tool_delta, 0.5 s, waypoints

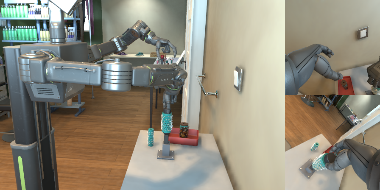R 114 344 1062, 0 100 -1, -7 1 100, 29, tips 12 17 105, 20 58 105, 5 59 105, -9 34 56, -18 33 50. L 122 123 1224, 27 88 -39, -96 24 -12, 64, tips 13 -1 104, 19 -78 105, 6 -78 105, -8 -34 55, -18 -33 50. Base. Camera 573, 0 25 97, 100 -1 0

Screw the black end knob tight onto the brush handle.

R501501501500501619482t503524493i498488497m500490496r500500496l501500497 L501501500500500500499t500500500i500499500m500500500r500500500l500500500 B500500500
